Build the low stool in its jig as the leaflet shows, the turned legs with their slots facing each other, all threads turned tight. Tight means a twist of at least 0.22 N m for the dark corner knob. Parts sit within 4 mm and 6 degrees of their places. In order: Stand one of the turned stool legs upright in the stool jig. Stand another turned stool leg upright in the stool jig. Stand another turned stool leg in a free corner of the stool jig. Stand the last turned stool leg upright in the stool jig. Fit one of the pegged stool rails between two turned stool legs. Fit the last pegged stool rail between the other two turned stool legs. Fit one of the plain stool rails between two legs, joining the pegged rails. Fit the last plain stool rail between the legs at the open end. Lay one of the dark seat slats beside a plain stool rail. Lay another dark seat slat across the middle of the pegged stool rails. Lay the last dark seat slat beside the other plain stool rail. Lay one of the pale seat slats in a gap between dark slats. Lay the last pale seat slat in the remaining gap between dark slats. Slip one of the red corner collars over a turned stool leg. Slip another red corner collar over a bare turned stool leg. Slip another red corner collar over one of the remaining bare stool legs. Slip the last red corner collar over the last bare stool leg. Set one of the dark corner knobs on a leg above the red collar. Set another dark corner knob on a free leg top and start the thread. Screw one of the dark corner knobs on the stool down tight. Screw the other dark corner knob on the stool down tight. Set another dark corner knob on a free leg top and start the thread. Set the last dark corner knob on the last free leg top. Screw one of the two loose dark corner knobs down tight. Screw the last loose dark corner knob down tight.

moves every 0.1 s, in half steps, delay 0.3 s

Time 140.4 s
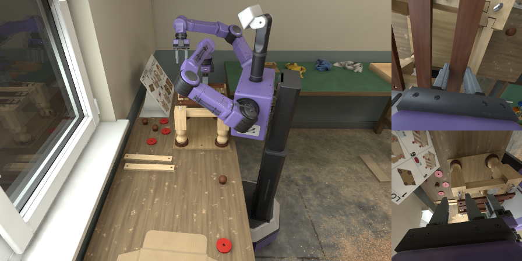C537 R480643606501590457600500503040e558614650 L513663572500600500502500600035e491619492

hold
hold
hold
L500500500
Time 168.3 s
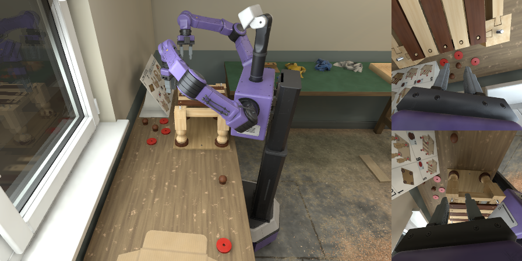C537 R486640614501595468597506522040e564611651 L465658548501600500453500412035e495611471

L466630503501556503504e462584498
L495636509501556503500e469580493
L516636512501556503500e476576490
L534632514502552501500e480572490
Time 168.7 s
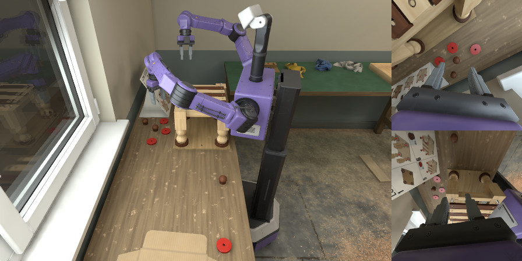C537 R486640614501595468597506521040e564611651 L449674546502600500428501430057e487623472

L543622514502548501500e485566491
L540598510502538501500e489552495
L533574508502530501500e493538496
L520542505e497522498
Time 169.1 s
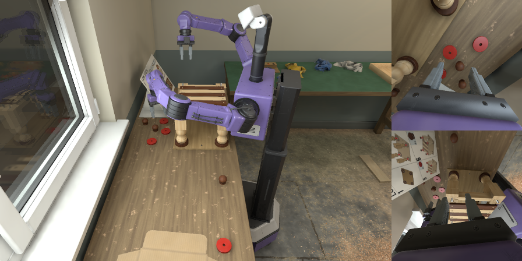C537 R486640614501595467597506521040e564611651 L450697547501600499410500457061e483636471

L511520502
L504506500
hold
hold
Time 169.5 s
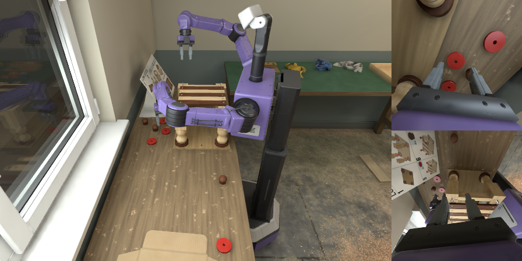C537 R486640614501595467597506521040e564611651 L455711549500600500403500475061e481644470

hold
Le502488501
Le505464510
Le510442518
Le514432523
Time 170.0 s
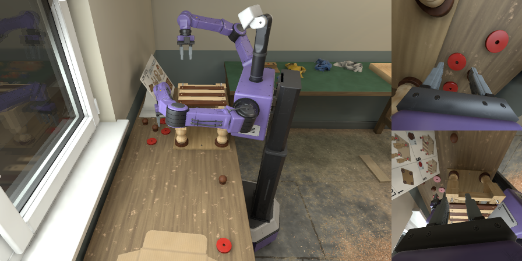C537 R486640614501595467597506521040e564611651 L456712549500600500403500475061e481644470

L500498500500500500500e518428528
Le520432529
hold
Le511472513
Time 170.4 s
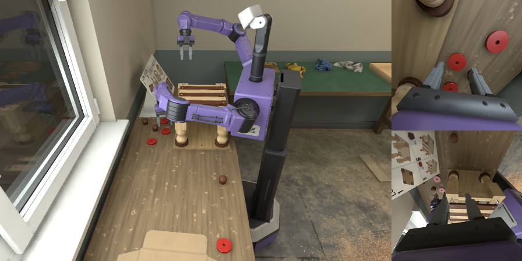C537 R486640614501595468597506521040e564611651 L456712549500600500403500475061e482637472

hold
hold
hold
hold
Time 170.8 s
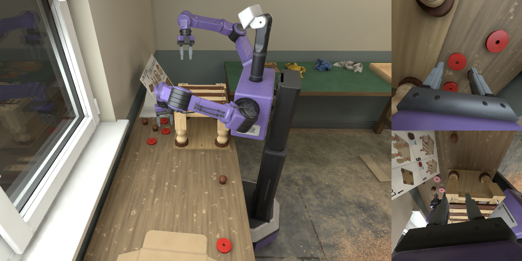C537 R486640614501595467597506521040e564611651 L456712549500600500403500475061e485628476

L500514500
L500530500
L498550499
L498560499
L498560499
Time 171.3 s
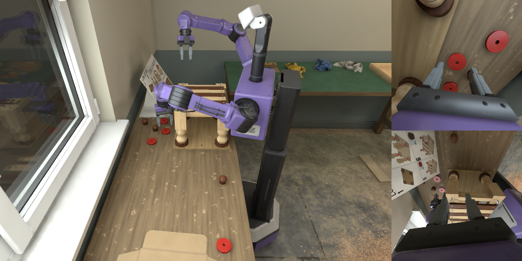C537 R486640614501595467597506521040e564611651 L456712549500600500403500475061e485627476

L500548500
L500530500e493520503
hold
hold
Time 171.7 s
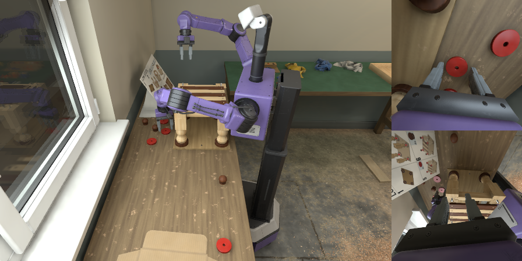C537 R486640614501595468597506521040e564611651 L456721549501600500403501475061e484631478

L500502500500500500479
hold
L500500500
hold
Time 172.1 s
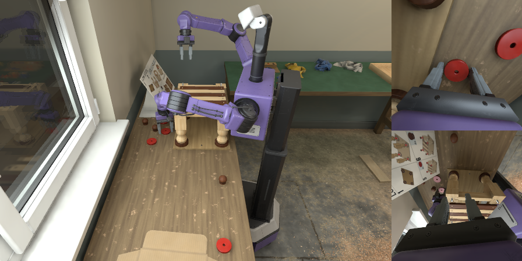C537 R486640614501595467597506521040e564612651 L456725549500600500403500475061e483634479

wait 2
L500478500
L500454500
L500420504
L499394509e517454491
L498376515e519452495
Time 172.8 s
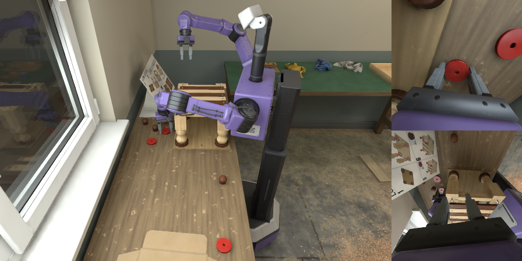C537 R486640614501595467597506521040e564612651 L456725549500600500403500475053e483633479

L495368520e521452504
L494366525e525450513
L493366526e525452520
L495366527e527454525
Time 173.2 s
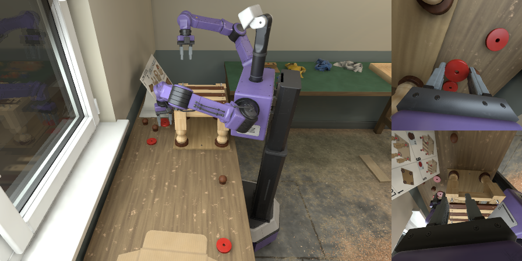C537 R486640614501595468597506521040e564611651 L455709550500600500403500475053e486626477

L497366528e528458531
L503366530e530458535
L510368530e531460538
L527374533e537458536
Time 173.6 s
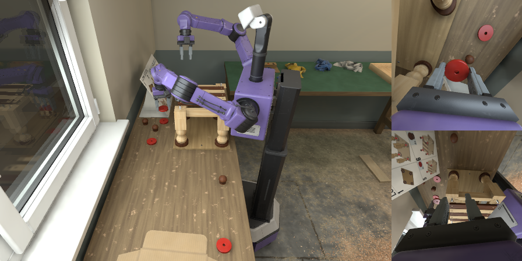C537 R486640614501595468597506521040e564611651 L454686555500600500403500475053e490618480

L548386533e539456533
L581416533e541456518
L606450529e538458502
L624482526e538462495
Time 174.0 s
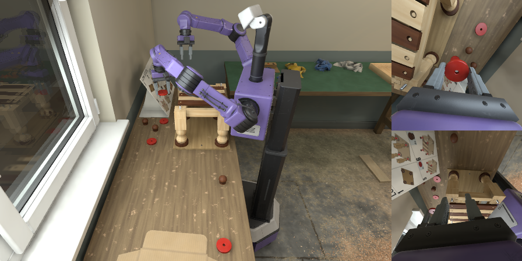C537 R486640614501595468597506521040e564611651 L456664560500600500403501475053e495611486

L631498528e538464495
L634506530e537466501
L635506532500502500500e539468509
L635504535e539470517
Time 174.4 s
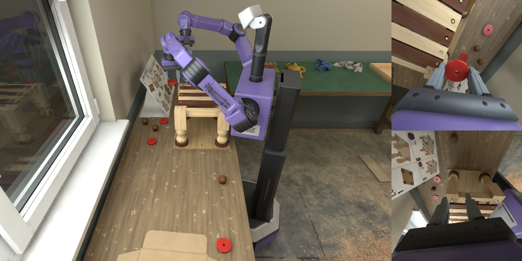C537 R486640614501595467597506521040e564611651 L471653565500600500403500475053e502603487

L635504535e542474523
L633502536e543476529
L634504537e548478533
L634502537e550478537
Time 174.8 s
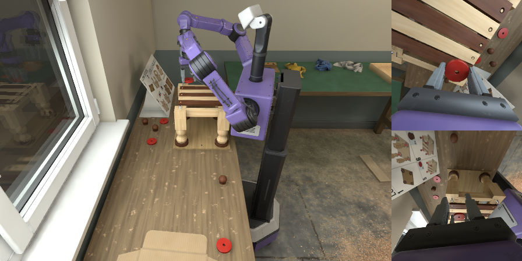C537 R486640614501595467597506522040e564611651 L494653571499600500403499476053e509598488

L632504538e552482541
L624512535e548486541
L608524530e541492541
L576536521
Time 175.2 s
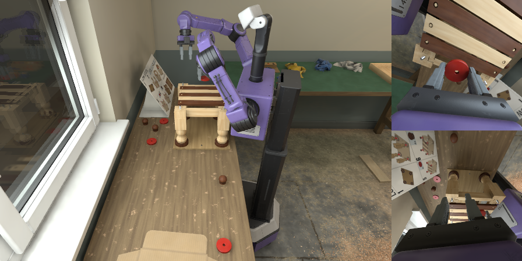C537 R486640614501595467597506522040e563611651 L516654578499600500403499476053e517594494

L544540513
L517532503
L504520500
hold
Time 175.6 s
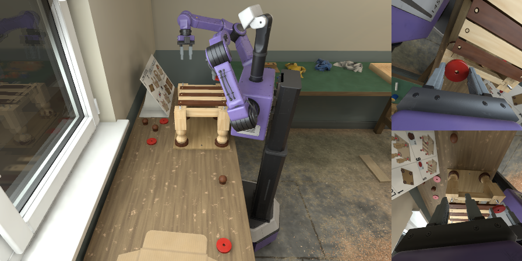C537 R486640614501595468597506522040e564611651 L535657583499600500403499476053e524592501

hold
hold
hold
L500500500
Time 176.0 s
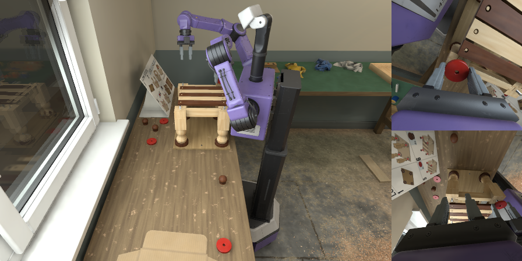C537 R486640614501595468597506521040e564611651 L537661584500600500403500476053e524592502

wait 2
L500506500
L500512500
L500514500
L500514500
hold
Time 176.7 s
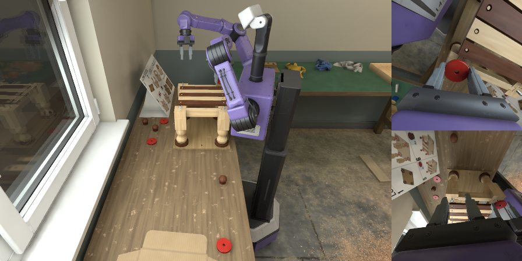C537 R486640614501595467597506521040e564611651 L537662584500600500403500476053e524592502

hold
hold
hold
L498508499
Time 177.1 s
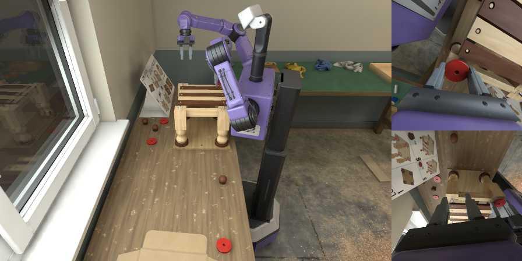C537 R486640614501595467597506521040e564611651 L537664584500600500403500476053e524592503

L498516499
L500520500
L501518498
L501512498
hold
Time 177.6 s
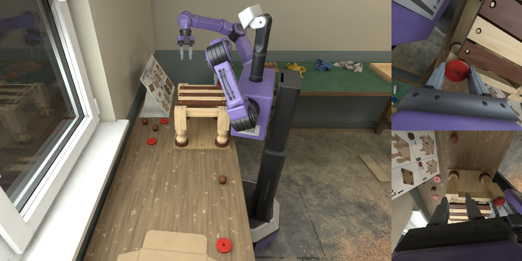C537 R486640614501595467597506521040e564611651 L537666584500600500403500476053e524593503

hold
L500502500500500500500
hold
hold
L500502500500500500513
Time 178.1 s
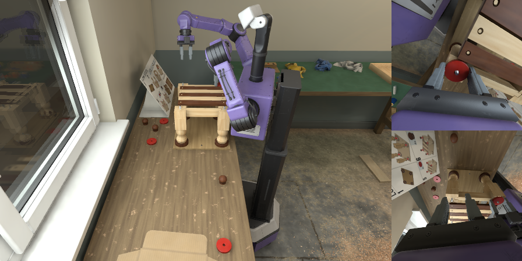C537 R486640614501595468597506521040e564611651 L537667584500600500403500476053e523593503

hold
hold
hold
hold
hold
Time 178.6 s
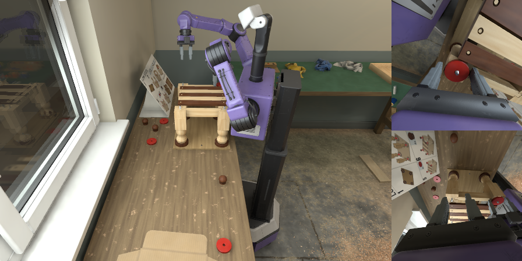C537 R486640614501595467597506521040e564611651 L537667584500600500403500476066e523593503

L498490499
L497470498
L479454488
L450448470e479496457
L420460451e462500439
L395482439e451506431
L383500431e448512427
